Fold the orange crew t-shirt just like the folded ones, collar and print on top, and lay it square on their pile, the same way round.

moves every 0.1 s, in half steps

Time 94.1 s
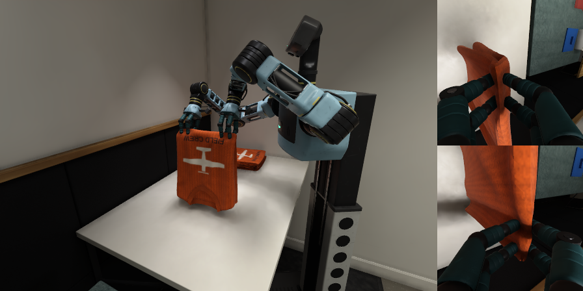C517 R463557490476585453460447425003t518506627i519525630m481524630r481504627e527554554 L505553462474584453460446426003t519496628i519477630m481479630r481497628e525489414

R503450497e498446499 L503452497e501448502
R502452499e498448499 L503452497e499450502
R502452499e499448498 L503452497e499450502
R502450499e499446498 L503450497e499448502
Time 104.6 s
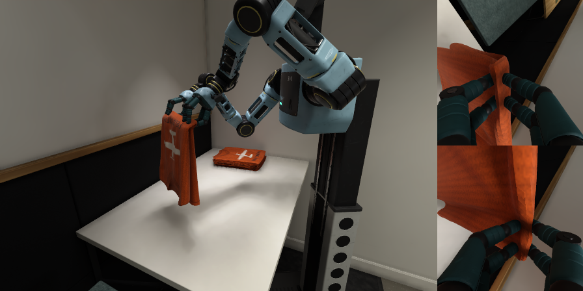C517 R449536480432564465443423470002t518507626i519526631m481524630r481505627e532560522 L471532434434564462444423469002t519496628i519477630m481479630r481497628e524461390

hold
hold
hold
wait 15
B500498495
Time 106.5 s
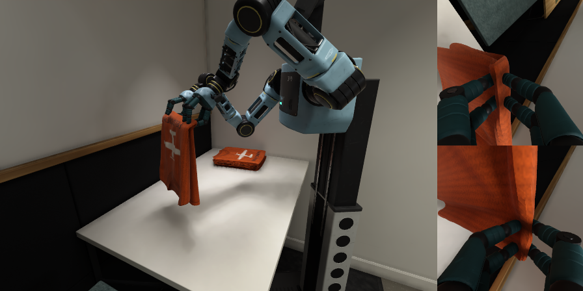C517 R449536480432564465443423470002t518507626i519526631m481524630r481505627e532560522 L471532434433564462444423469002t519496628i519477630m481479630r481497628e524461390

B500494486
Rt501521483 B501489476
B501485466
B501481456
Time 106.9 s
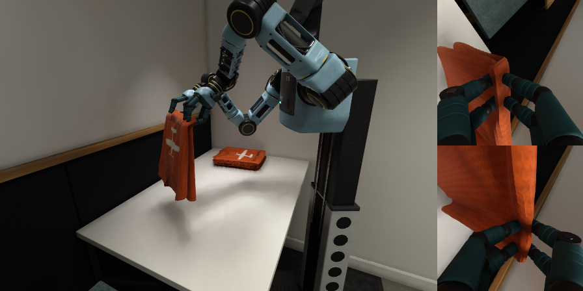C517 R451536493430564470441423474002t518507626i519526631m481524630r481505627e537560530 L470532446431564467442423472002t519496628i519477630m481479630r481497628e520461399

B501477447
L503502505500500500500 B501473440
B501471434
L503500505 B501469429
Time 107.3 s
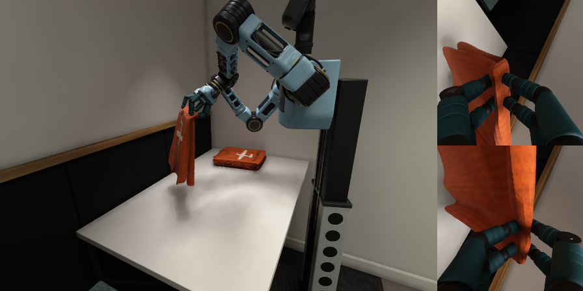C517 R460537530425564483437423485002t518507626i519526631m481524630r481505627e551560550 L470532480426565480438424483002t519495628i519477630m481478630r481497628e511461424

B500467425
B500466422
B500466421
B501466422
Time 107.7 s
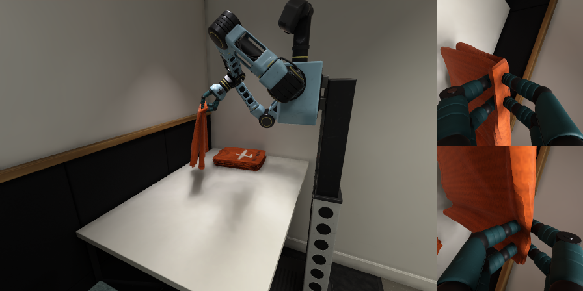C517 R483536573423564501436423500002t518507626i519525631m481524630r481505627e576560572 L481531522424564498436423498002t519495628i519477630m481478630r481496628e507461458

Lt499476480 B501466423
B501468426
B500470431
B500473438
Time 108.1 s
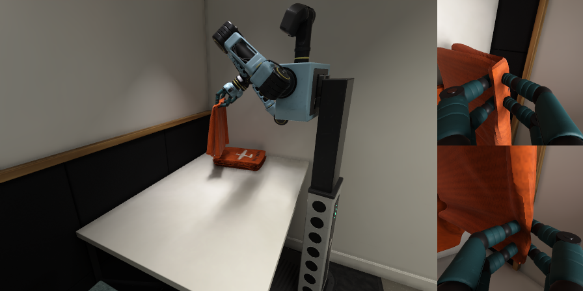C517 R513537610425564518438423515002t517507626i519525631m481524630r481505627e603560586 L499532561425565514437424513002t519495628i519477630m481478630r481496628e511461491

Rr500532468 B501476444
B501479452
B501482461
B501487471
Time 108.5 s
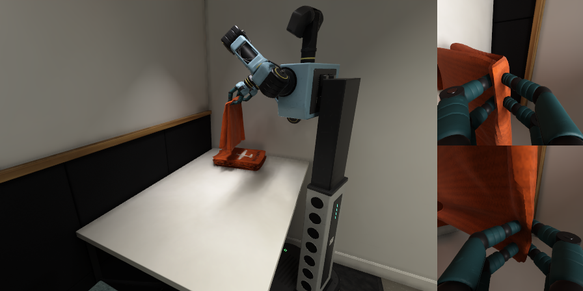C517 R538536628429564529441423524002t517507626i519525631m481524630r481505626e623559593 L517531582428564526440423522002t519495628i519477630m481478630r481496628e517461512

B501492481
B500497491
hold
hold
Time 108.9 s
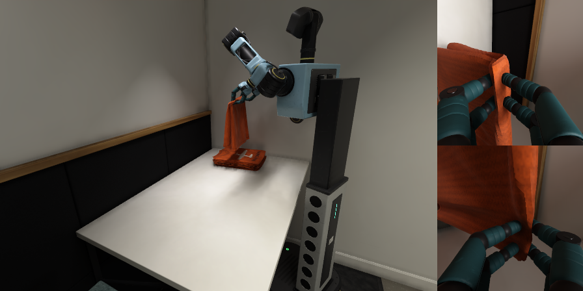C517 R544536632430564532442423526002t517507626i519525631m481524630r481505626e628560593 L521531587429564528440423524002t519495627i519477630m481478630r481496628e519461517

hold
hold
hold
hold
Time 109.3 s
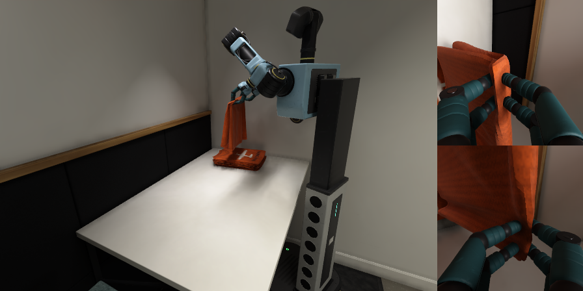C517 R543537632430564532441423526002t517507626i519525631m481524630r481505626e628560593 L521532587429565528440424524002t519495627i519477630m481478630r481496628e520461517

hold
hold
hold
hold
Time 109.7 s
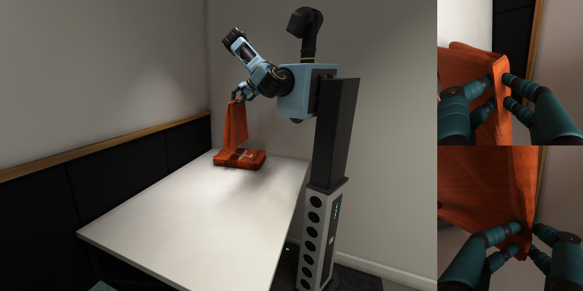C517 R544536632430564532441423526002t517507626i519525631m481524630r481505626e628560593 L521531587429564528440423524002t519495627i519477630m481478630r481496628e520461517

hold
hold
hold
hold
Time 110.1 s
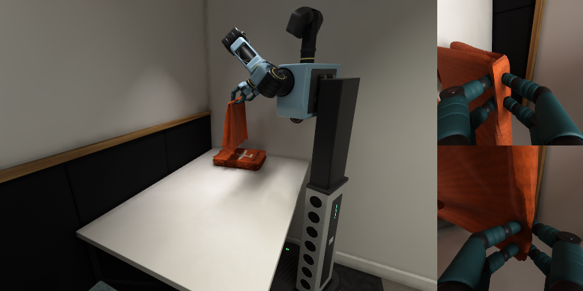C517 R544536632430564532441423526002t517507626i519525631m481524630r481505626e628560593 L521532587429564528440424524002t519495627i519477630m481478630r481496628e520461517

hold
hold
hold
hold
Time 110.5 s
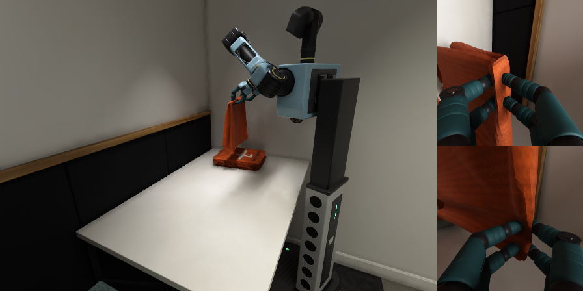C517 R544536632430564532441423526002t517507626i519525631m481524630r481505626e628560593 L521532587429564528440424524002t519495627i519477630m481478630r481496628e520461517

hold
hold
hold
hold
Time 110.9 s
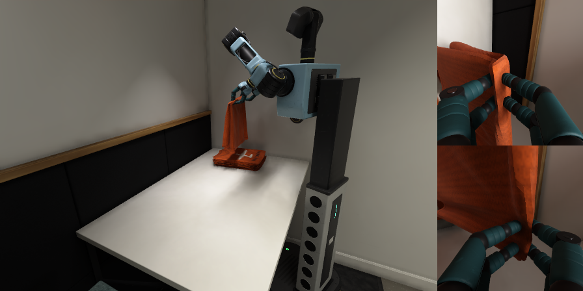C517 R544536632430564532441423526002t517507626i519525631m481524630r481505626e628560593 L521532587429564528440424524002t519495627i519477630m481478630r481496628e520461517

hold
hold
hold
hold
R498500499 L498500499
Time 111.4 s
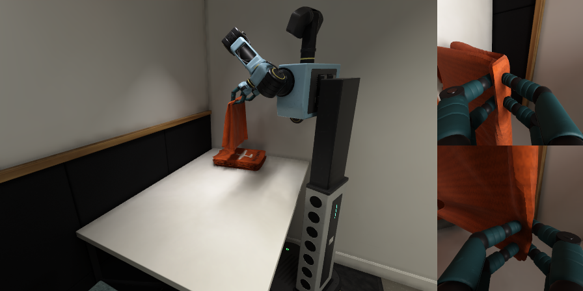C517 R544536632430564532441423526002t517507626i519525631m481524630r481505626e628560593 L521532587429564528440424524002t519495627i519477630m481478630r481496628e520461517

R496500501 L496502501
R488500505 L488502505
R483502509 L481502509
R475502515 L475500515
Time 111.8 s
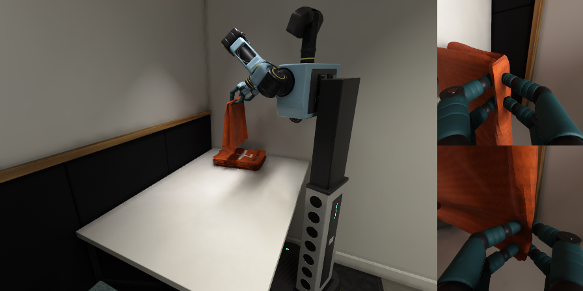C517 R542536633430564531441423526002t517507626i519525631m481524630r481505626e627559594 L519532588429564528440424524002t519495627i519477630m481478630r481496628e519461517

R469500520 L469500520
R463500525499502502500 L461500524
R458500527 L459502525501500502500
R456502529 L456502529
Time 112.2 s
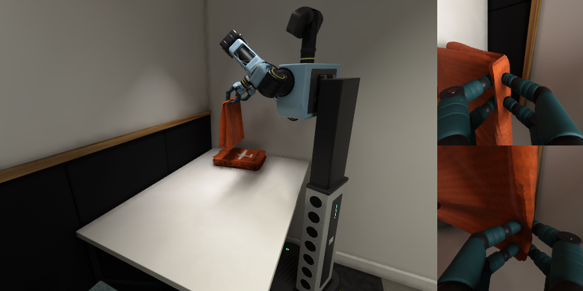C517 R535536638430564531442423527002t517507626i519525631m481524630r481505626e623556596 L512532593429564528440423524002t519495627i519477630m481478630r481496628e517463518

R454502528501502502500 L453502530
R454502528 L452502529
R453502530 L452502529501502502500
R453500530 L453500530
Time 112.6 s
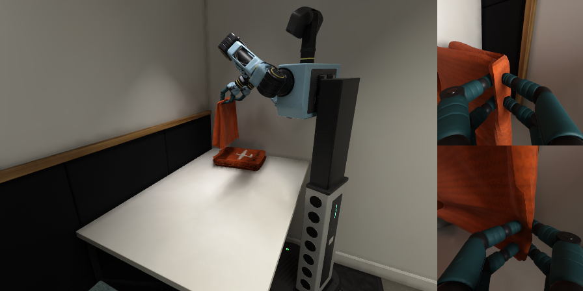C517 R528537643430564532442423527002t517507626i519525631m481524630r481505626e618552597 L505532598428564528441423524002t519495627i519477630m481478630r481496628e515466519

R453500530501502502500 L453502530
R453502530 L453502530
R453504530 L453504530
R451508531501502502500 L451508531501502502500e500518515
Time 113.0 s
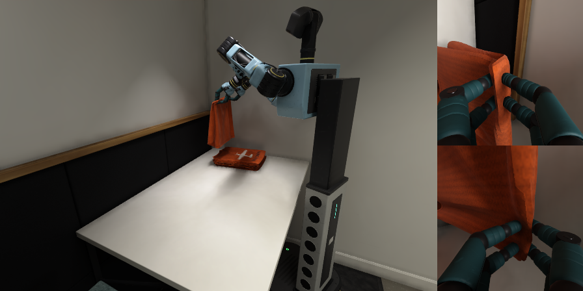C517 R519537649430563532443423527002t517507626i519525631m481524630r481505626e612547599 L497532604428563529441423524002t519495628i519477630m481478630r481496628e514469521

R448512533501504502500 L448512533
R451518531 L450518533
R453522530 L453522530501500502500e490540520
R461526524501502502500 L462526522e485544516
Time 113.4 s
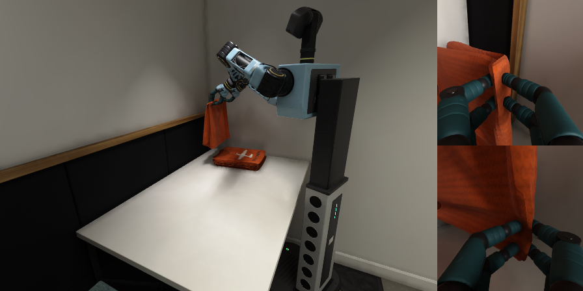C517 R509540656430563534443422527002t517507626i519525631m481524630r481505626e607541600 L487535611428563529442422524002t519495628i519477630m481478630r481496628e513474524

R472528517 L472530517e487542515
R483532509501502502500 L481534509
R488536505 L488536505501502502500
R493536502 L495536503
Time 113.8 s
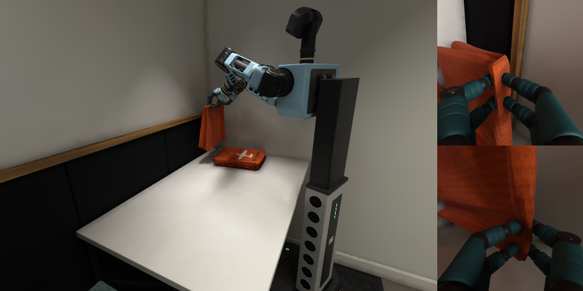C517 R506545658429562534444421527002t517507626i519525631m481524631r481505626e605540599 L483540613427562529442422523002t519495628i519477630m481478630r481496628e512480526

R498534499 L498534501e493528508
R501528498 L500526500e492526506
R501518498 L501518498e491524503
R501510498 L501510496
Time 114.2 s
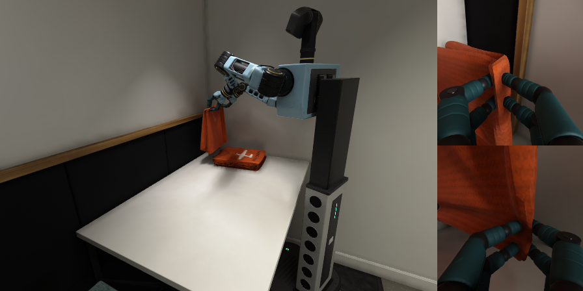C517 R505550659429562534445421527002t517507626i519525631m481524631r481505626e605541598 L483545614427562530443421523002t519495628i519477630m481478630r481496628e510484527

hold
hold
hold
hold
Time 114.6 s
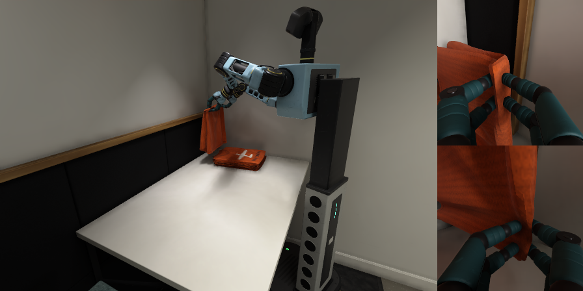C517 R505551659429562535445421527002t517507626i519525631m481524630r481505626e605541598 L483546614427562530443421523002t519495628i519477630m481478630r481496628e510484526

hold
R505500497
R505498497 L503500497
hold
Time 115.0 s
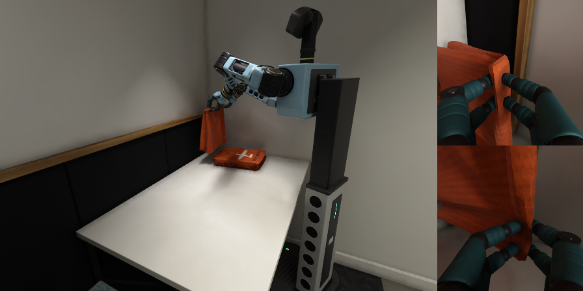C517 R505551659429562535445421527002t517507626i519525631m481524631r481505626e605541598 L483546614427562530443421523002t519495628i519477630m481478630r481496628e510484526

hold
hold
hold
hold
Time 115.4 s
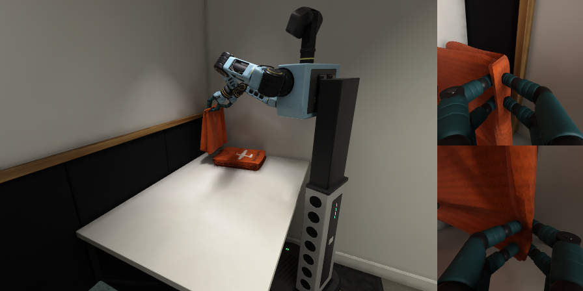C517 R505550659429562535445421527002t517507626i519525631m481524631r481505626e605541598 L483546614427562530443421523002t519495628i519477630m481478630r481496628e510484526

hold
hold
hold
hold
hold
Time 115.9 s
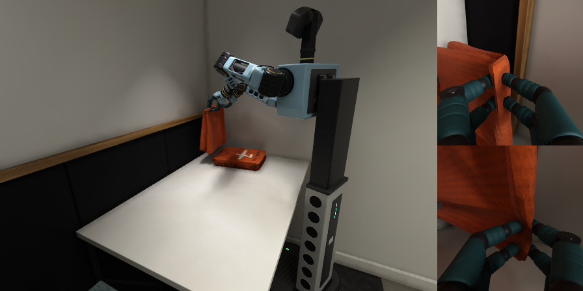C517 R505550659429562535445421527002t517507626i519525631m481524631r481505626e605541598 L483546614427562530443421523002t519495628i519477630m481478630r481496628e510484526

hold
hold
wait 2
R501504498 L501502498
R498508499 L498506499
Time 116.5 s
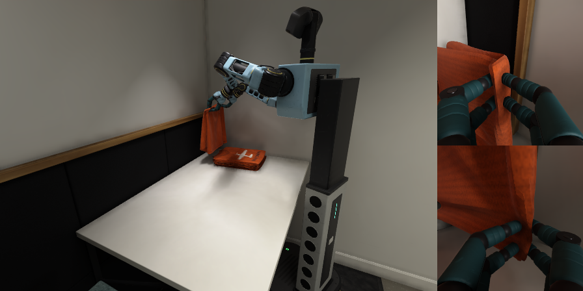C517 R505551659429562535445421527002t517507626i519525631m481524631r481505626e605541598 L483546614427562530443421523002t519495628i519477630m481478630r481496628e510484526

R496514501 L494514500
R494520500 L492520500
R496526499 L494526498
R501530498 L501530496500498500500
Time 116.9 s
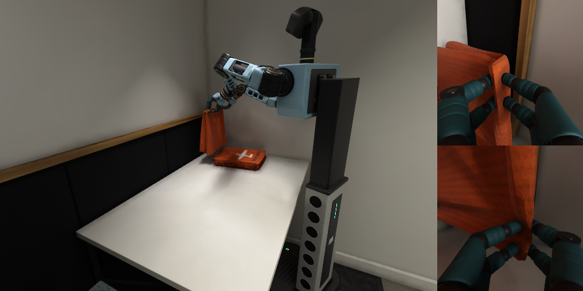C517 R504554659429562534444421527002t517508626i519525631m481524631r481505626e604541598 L482548614427562530443421523002t519495628i519477630m481478630r481496628e510486527

R511532493498502499500 L511532493498498499500
R522532490497502497500 L522532490499500498500
R534532485 L531534486497500497500
R538532484497500495500 L536534484497500495500
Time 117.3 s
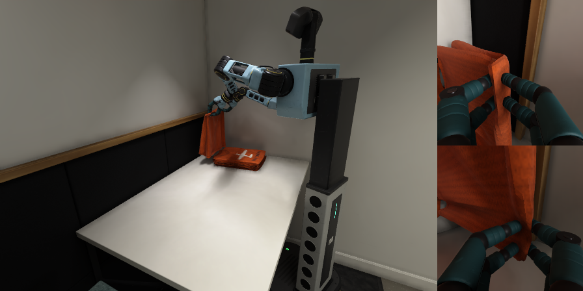C517 R507559658430563534444422528002t517508626i519525631m481524631r481505626e607545597 L484554613428563529442422523002t519495628i519477630m481478630r481496628e510488528

R538534484 L538534484
R536532484497500495500 L536532484499500496500
R534534485 L534534485497500495500
R532532484497502495500 L532534484
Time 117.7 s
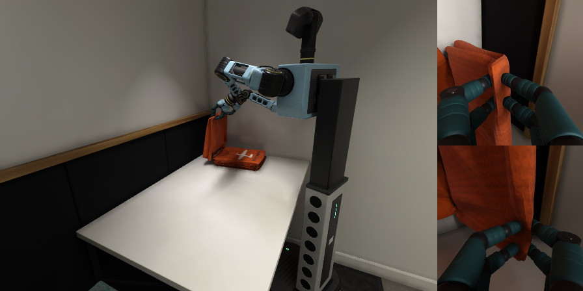C517 R513565656432565533442424529002t517507626i519525631m481524631r481505626e612550595 L490560611429565528440424524002t519495627i519477630m481478630r481496628e510490529

R532532484 L532534484497500495500
R534532485497502495500 L532532484
R534532485 L532532484499502496500
R534532485497502495500 L534532485497502495500
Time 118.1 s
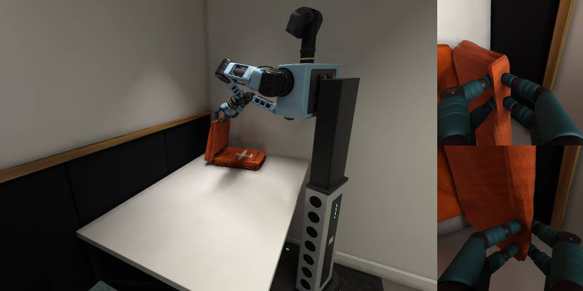C517 R518569654433567533440426530002t517507626i519525631m481524630r481505626e616555594 L495565609431567527438426525002t519495627i519477630m481478630r481496628e511492530

R534532485 L534534485497500495500
R534532485497502495500 L533532487497500495500
R534532485497500495500 L531532486497500495500
R532530484497500495500 L532532484
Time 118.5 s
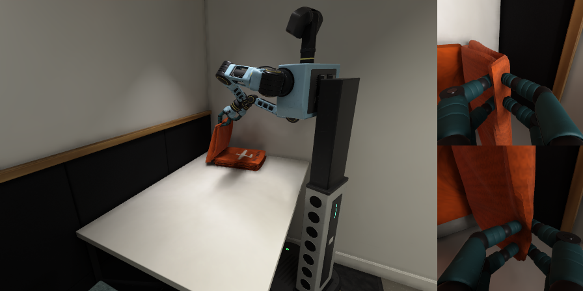C517 R524575651436569533438428531002t517507626i519525631m481524630r481505626e621558592 L501571606433569527435428526002t519495627i519477630m481478630r481496627e511494531

R534532485497500495500 L532532484497500495500
R534532483497502497500 L532532484
R534530483497502497500 L534532485497500495500
R534532485497502495500 L534532483
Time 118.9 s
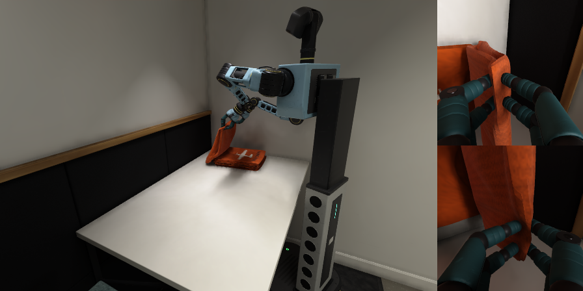C517 R529580649437571532437429533002t517507626i519525631m481524630r481505626e626562590 L505576604435571526434430526002t519495627i519477630m481478630r481496627e512497532

R534532485497502495500 L534532483497502495500e510508509
R534530485497502495500 L534532485
R534530483497502495500 L534532485499500496500
R534530485497500495500 L534530485499500496500
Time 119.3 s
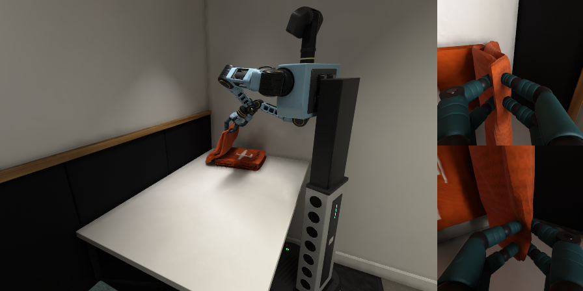C517 R535586646439573531435432534002t517507626i519525631m481524630r481505626e631564587 L512582602437573525432432528002t519495627i519477630m481478630r481496627e514499534

R534530485497500495500 L534530485497500495500
R534532485 L534530485497500495500
R534530483497502495500 L534530485497500495500
R534530483497502495500 L534530483497500495500
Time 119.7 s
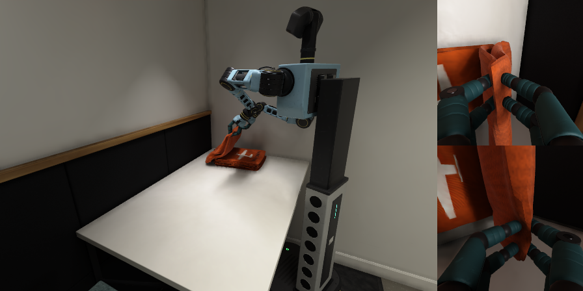C517 R541591644441575530434434535002t517507626i519525631m481524630r481505626e636566585 L518587600439575524430434528002t519495627i519477630m481478630r481496627e516502535

R532528484497502495500 L532528484499500496500
R529526486 L529528486499500496500
R527522487499502498500 L525524487
R522518488499502496500 L522520490499502498500
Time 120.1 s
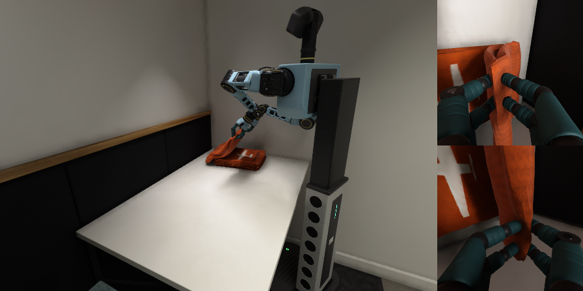C517 R546596642443577530433436536002t517507626i519525631m481524630r481505626e640568583 L523591597440577523429436528002t519495627i519477630m481478630r481496627e517505536

R517514493 L517514491499502498500
R511510493499500498500 L511510493
hold
hold
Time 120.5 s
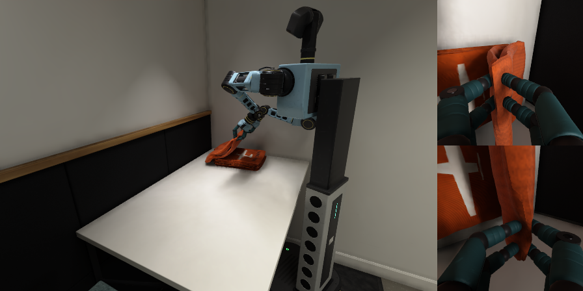C517 R549598641444578530432437537002t517507626i519525631m481524630r481505626e642568582 L525593597441578523428437529002t519495627i519477630m481478630r481496627e518506537

L501502496
hold
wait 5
R501504496 L503502497
R504506495 L506506495
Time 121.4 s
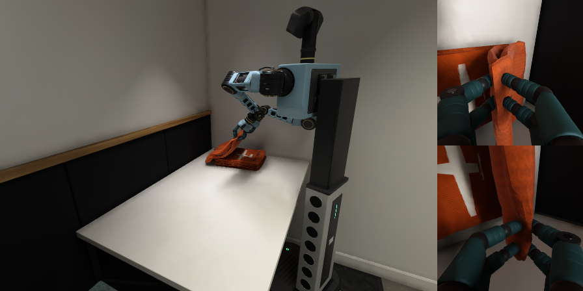C517 R549598641444578529432437537001t517507626i519525631m481524630r481505626e642568582 L525594596441578523428437529002t519495627i519477630m481478630r481496627e518506537

R511512493 L511512493499500498500
R515516492499502498500 L515516492
R522522490 L520522489499500496500
R526526489497502495500 L525526487
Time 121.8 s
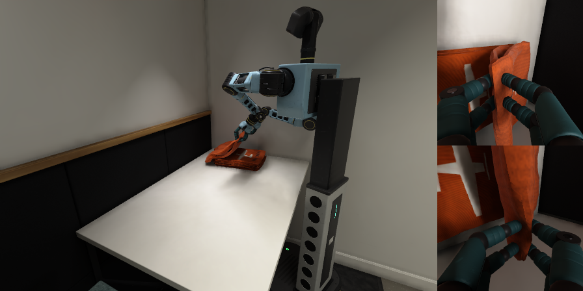C517 R551600640445578529431438537001t517507626i519525631m481524630r481505626e644569581 L527596596442578523427438529002t519495627i519477630m481478630r481496627e519507537

R529530486 L529532486499500496500
R532532484497500495500 L532534484497500495500
R534534485497500495500 L532534484497500495500e504536499
R536534486497500495500 L532534484497500495500
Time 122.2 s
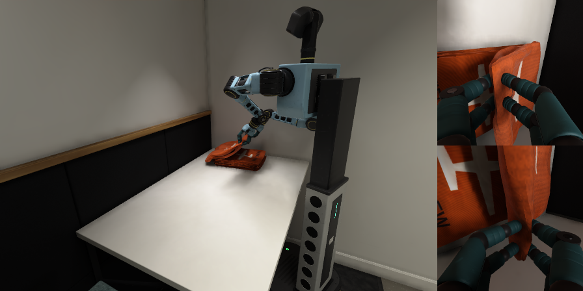C517 R557606637447580528430440538001t517507626i519525631m481524630r481505626e648569579 L533602593445580522425440530002t519495627i519477630m481478630r481496627e520512538

R534534485497502495500 L534536483497500495500r500467467
R534534483497502495500 L534536483498502493500
R534532483497502495500 L534534483e507532498
R536532484498502493500 L534534483499502496500t499477481e502538492
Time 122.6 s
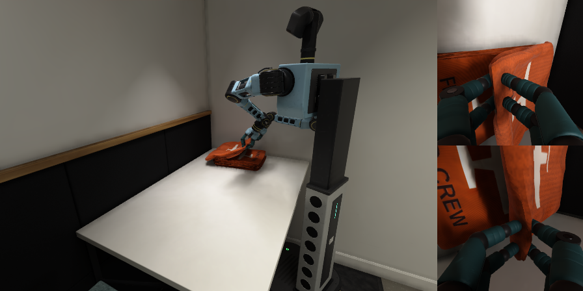C517 R562611635449582527428442540001t517507626i519525631m481524630r481505626e653570576 L538607591447582521424443531002t519494627i519477630m481478630r481496627e522518538

R534532483 L534534483499500496500e509538497
R534532483497500495500 L534534483498500493500e509532497
R536534484497500495500 L536534484
R536534484497500495500 L536534486498500493500e512532495
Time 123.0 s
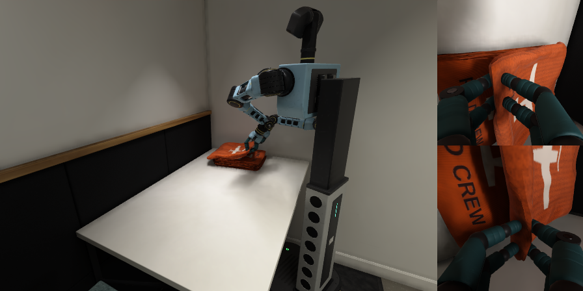C517 R569617633452584526427445540001t518507626i519525631m481524630r481505627e657570574 L545614588450584520422446531002t519494627i519477630m481478630r481495627e524524537

R536534484498502493500 L534534485e512538493
R534532483498502493500 L534534483498500493500e511536493
R534530485496502493500 L532532484
R532526484 L532528484498502493500
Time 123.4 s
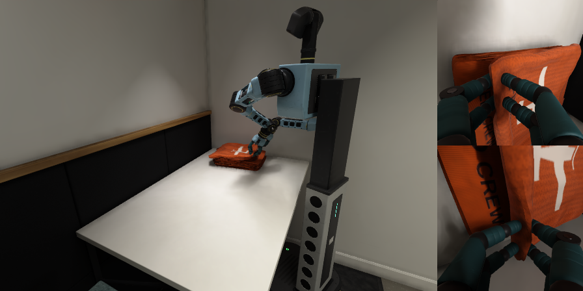C517 R575623630455586525425449542001t518507626i519525631m481524630r481505627e661570572 L551619586452586519420449532002t519494627i519477630m481478630r481495627e526530536

R529524488497500495500 L527524487m500543472
R524520489497500495500 L522522488497500495500
R517516491 L517516491499500496500
R511510493 L512512493
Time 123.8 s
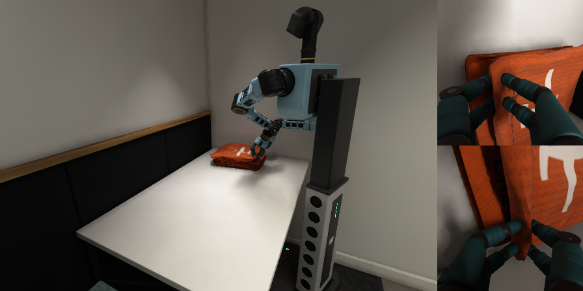C517 R579626629457587524424451542002t518507626i519525631m481524630r481505627e664569571 L555622585455587518419451532002t519494627i519477630m481478630r481495627e529533536

R506506495
hold
hold
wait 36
R503502497e495502494 L503502497
